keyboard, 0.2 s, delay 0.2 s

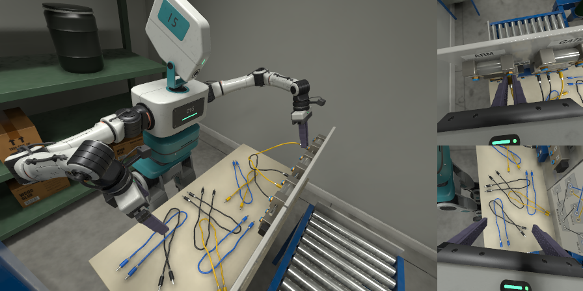R -119 514 349, 32 92 24, 60 0 -80, 128. L 471 487 748, 35 90 -28, -62 0 -79, 13. Base. Camera 764, 8 59 80, 99 -14 0

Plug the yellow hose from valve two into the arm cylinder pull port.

L> x13
